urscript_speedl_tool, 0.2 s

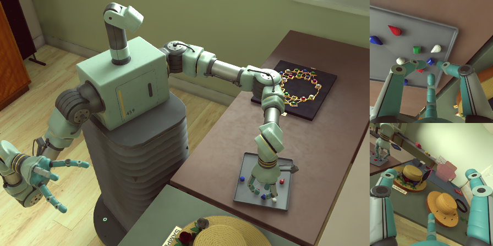R -389 929 764, 90 7 -44, -44 -5 -90, 142, tips 0 -82 147, 71 41 147, -71 41 147. L 206 1178 903, 0 100 0, 45 0 -89, 27, tips 0 21 146, 19 -11 146, -19 -11 146. Base. Camera 1222, -4 68 73, 100 6 0

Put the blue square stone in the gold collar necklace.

speedl(in_tool([0.000, 0.000, 0.000, 0.00, 0.00, 0.00]), a=5) # right
rq_move(0) # right
set_thumb([0.000, 0.000, 0.000]) # right
set_index([0.000, 0.000, 0.000]) # right
set_middle([0.000, 0.000, 0.000]) # right
speedl(in_tool([0.001, -0.002, 0.010, 0.01, -0.02, 0.00]), a=5) # left
rq_move(206) # left
set_thumb([0.000, 0.000, 0.000]) # left
set_index([0.000, 0.000, 0.000]) # left
set_middle([0.000, 0.000, 0.000]) # left
set_base([0.000, 0.000, 0.00])
